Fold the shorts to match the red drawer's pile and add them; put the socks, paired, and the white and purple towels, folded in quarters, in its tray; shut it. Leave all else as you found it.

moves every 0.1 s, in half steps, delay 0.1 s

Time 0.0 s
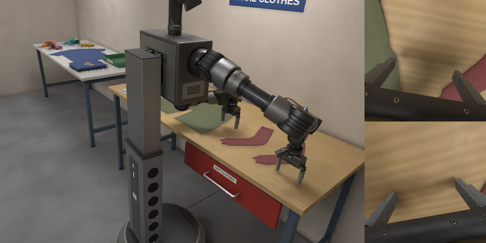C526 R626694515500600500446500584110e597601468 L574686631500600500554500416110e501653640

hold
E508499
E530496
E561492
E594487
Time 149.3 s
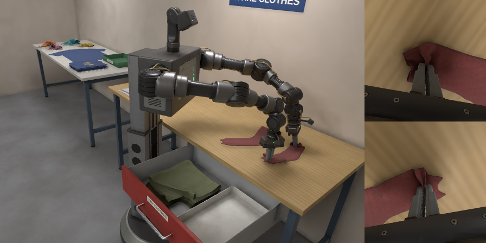C526 R614696553500600500401500483005e559603537 L663696589521597487447500415004e611602639

hold
hold
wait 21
R502498499 L500500500
R502488499 L500490500
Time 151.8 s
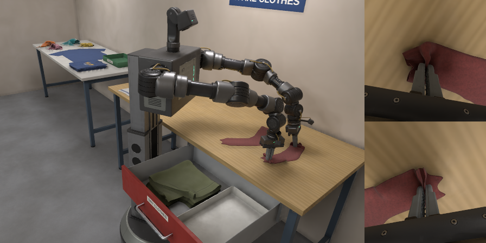C526 R614696554500600500401500483004e559603537 L663696589521597487447500415004e611602639

R500478500 L501480502
R498472501 L499472503
R496468502 L497468503
R495464504 L496464502
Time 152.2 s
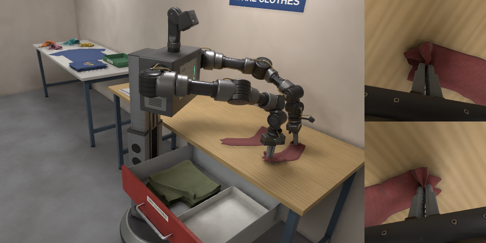C526 R615692554500600500401500483004e559599535 L663692589521597487447500415004e611599640

R491458510503500503500 L492458508
R486450517507500501500 L485452515
R475444528507502501500 L477444527e504452550
R467442538507502501500 L469442533
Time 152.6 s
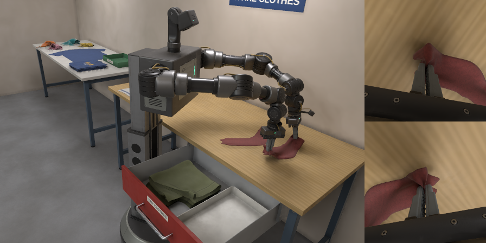C526 R613683556500600503401500483004e560592531 L661683591521597487447500415004e612594645

R461450545508502503500 L463450540
R461466545508502503500 L462466543
R463484545508502503500 L465484541502502506500
R464494544509502500500 L465496541506504508500
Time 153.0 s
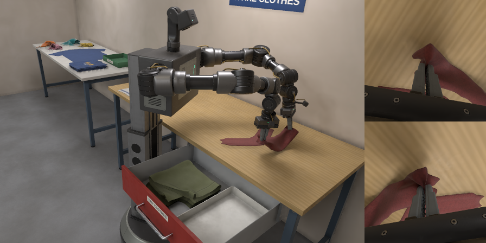C526 R605673566499600508401500485004e559585525 L653673600521597487447500415004e612586658

R462500543509500500500 L463502540507504510500
R458502544508500503500 L462502543507502510500
R455504548508502503500 L459504546507502510500e494492535
R457506551507502501500e501508497 L459506546506504508500e493492534
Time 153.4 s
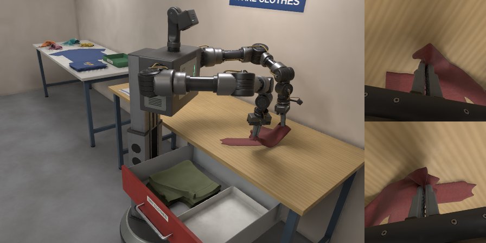C526 R597673575498599513401500486004e559586522 L646674608514599491445500416004e611585666

R455508552509502500500e499512498 L458508549507504510500
R452510551508500503500e502518504 L458508549507504510500
R451512552508500503500e504522505 L455512552507502510500
R453514553507502501500e504520509 L456514550506502508500
